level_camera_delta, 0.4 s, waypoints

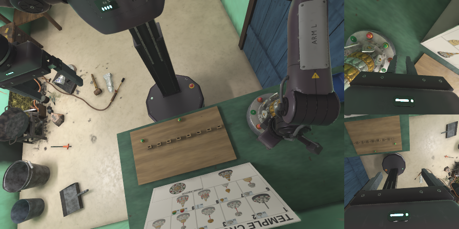R -358 322 198, 0 100 0, -97 0 -24, 110. L 217 648 111, 3 100 -4, -76 0 -65, 24. Base. Camera 778, -18 93 32, 98 19 0

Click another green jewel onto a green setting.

R500500499 L402504515493489493506 B500500500
